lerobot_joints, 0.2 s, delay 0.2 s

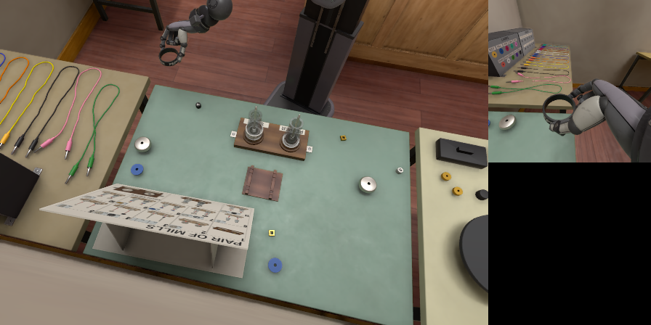R joints 134 39 30 106 61 73 -5, 584 -279 235, 68 -3 -73, -5 -100 0, 35, tips 13 5 105, 13 68 106, 5 37 55, -8 31 51. Torso joints 808. Base. Camera 1024 249 897, -35 -21 -91, -54 84 2
{"j1.pos": 134.3, "j2.pos": 38.7, "j3.pos": 30.3, "j4.pos": 106.2, "j5.pos": 61.2, "j6.pos": 72.7, "j7.pos": -5.1, "grip.pos": 43, "thumb_x.pos": 12.7, "thumb_y.pos": 5.2, "thumb_z.pos": 104.5, "index_x.pos": 12.7, "index_y.pos": 68.1, "index_z.pos": 105.5, "middle_x.pos": 5.2, "middle_y.pos": 36.8, "middle_z.pos": 54.5, "ring_x.pos": -8.3, "ring_y.pos": 31.0, "ring_z.pos": 50.8, "t1.pos": 807.6, "forward.pos": 0.0, "left.pos": 0.0, "turn_left.pos": 0.0}

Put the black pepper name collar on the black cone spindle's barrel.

{"j1.pos": 134.7, "j2.pos": 38.5, "j3.pos": 30.4, "j4.pos": 107.0, "j5.pos": 61.3, "j6.pos": 73.3, "j7.pos": -4.7, "grip.pos": 24, "thumb_x.pos": 12.7, "thumb_y.pos": 16.8, "thumb_z.pos": 104.9, "index_x.pos": 13.4, "index_y.pos": 57.6, "index_z.pos": 104.6, "middle_x.pos": 5.2, "middle_y.pos": 36.8, "middle_z.pos": 54.4, "ring_x.pos": -8.3, "ring_y.pos": 30.9, "ring_z.pos": 50.9, "t1.pos": 807.6, "forward.pos": -23.5, "left.pos": 29.8, "turn_left.pos": 3.5}
